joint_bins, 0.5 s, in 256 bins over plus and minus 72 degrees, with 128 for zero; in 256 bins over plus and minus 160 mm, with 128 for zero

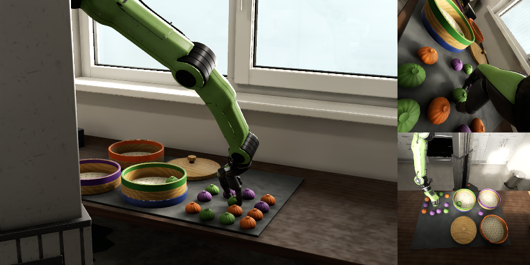R joints -42 47 45 31 31, 81 -612 37, 2 -30 -95, 99 10 -1, 21, tips 15 21 124, 15 70 125, 6 43 70, -10 40 62. Torso joints 912. Camera -1253 105 668, 88 -39 -28, -41 -91 1

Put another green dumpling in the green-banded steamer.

108 153 175 88 150 13 128 128 128 128 128 128 128 129 126 128 129 127 128
